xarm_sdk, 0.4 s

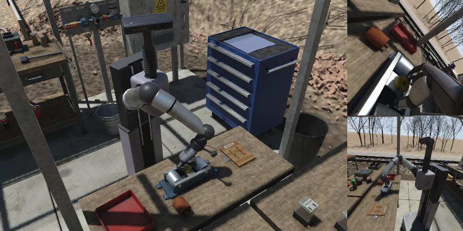R 459 -183 927, 0 0 -100, -45 -89 0, 19, tips 13 16 91, 14 59 91, 5 38 53, -8 36 47. Base. Camera 1052 -827 1870, -58 56 -59, 72 69 -4
arm.set_servo_cartesian([459.0, -182.9, 927.1, -179.8, 0.1, -26.9])
arm.set_gripper_position(203)
arm.move_thumb(12.6, 16.5, 91.2)
arm.move_index(14.0, 58.8, 91.2)
arm.move_middle(5.3, 37.9, 52.8)
arm.move_ring(-8.4, 35.9, 47.0)
base.move(0.0, 0.0, 0.0)

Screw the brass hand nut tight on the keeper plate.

arm.set_servo_cartesian([461.1, -181.7, 926.1, -179.9, 0.1, -63.9])
arm.set_gripper_position(42)
arm.move_thumb(13.9, 25.3, 88.3)
arm.move_index(14.9, 50.2, 88.0)
arm.move_middle(5.3, 37.9, 52.7)
base.move(0.0, -0.1, 0.0)
